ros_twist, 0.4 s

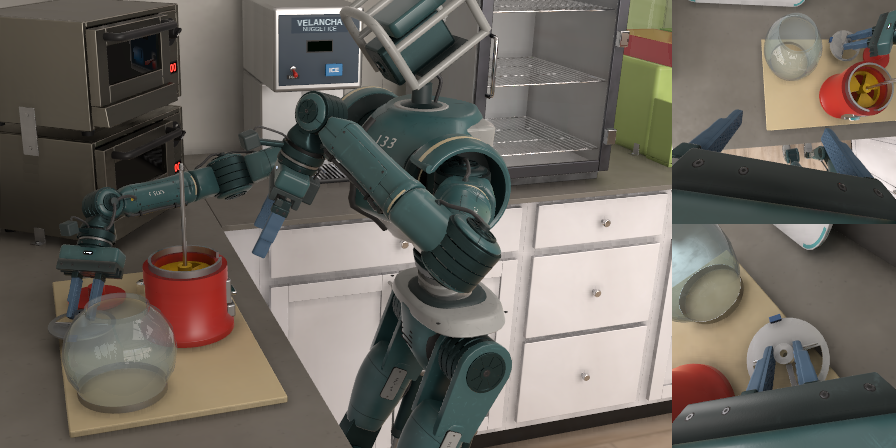R 668 -16 968, 27 58 -77, 90 -44 -1, 25. L 397 253 1191, 41 -11 -90, -25 -97 0, 110. Base. Camera 692 1490 1672, -30 -89 -34, -95 31 2

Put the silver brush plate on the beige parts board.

right_twist: {linear: {x: -0.102, y: -0.163, z: 0.083}, angular: {x: 0.01, y: -0.01, z: 0.03}}
right_gripper: {position: 0.000}
left_twist: {linear: {x: 0.000, y: 0.000, z: 0.000}, angular: {x: 0.00, y: 0.00, z: 0.00}}
left_gripper: {position: 0.110}
cmd_vel: {linear: {x: 0.000, y: 0.000}, angular: {z: 0.000}}
